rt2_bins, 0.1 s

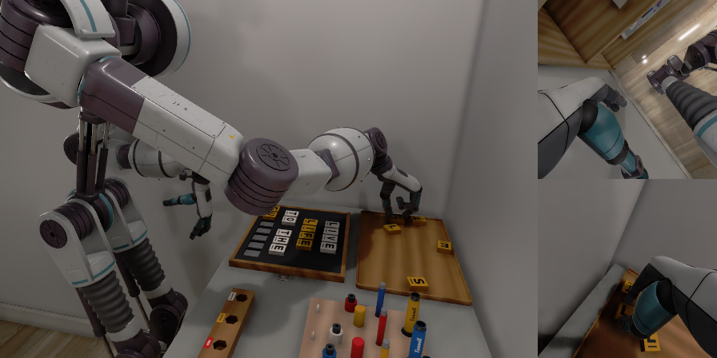R 757 263 858, -1 11 -99, 100 8 0, 12, tips 21 35 153, 23 81 155, 8 54 93. L 62 233 768, -77 10 -63, -63 -2 78, 119, tips 21 14 152, 30 -130 154, 6 -130 154. Base. Camera 603 -848 1374, -20 91 -36, 98 22 1

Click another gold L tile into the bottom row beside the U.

0 128 128 128 128 128 128 230 128 128 128 128 128 128 128 128 128 128 128 128 128 128 128 0 128 128 128 128 128 128 128 128 128 128 128 128
